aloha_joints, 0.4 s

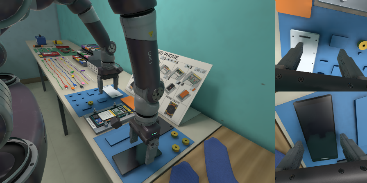R joints 1 21 36 105 1 18 4, 387 -193 32, 0 1 -100, 11 99 1, 84. L joints 3 36 22 88 1 35 86, 486 209 55, -1 -1 -100, -100 1 1, 80. Torso joints 677. Base. Camera 137 -439 421, 58 67 -46, 78 -62 8
[0.052, 0.622, 0.382, 1.535, 0.013, 0.611, 1.503, 0.85, 0.018, 0.370, 0.622, 1.841, 0.019, 0.306, 0.071, 0.90, 0.677, 0.000, 0.000, 0.000]

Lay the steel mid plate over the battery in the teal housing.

[0.162, 0.797, 0.311, 1.328, 0.000, 0.708, 1.404, 0.85, 0.017, 0.368, 0.623, 1.842, 0.017, 0.305, 0.072, 0.90, 0.677, 0.000, 0.000, 0.000]
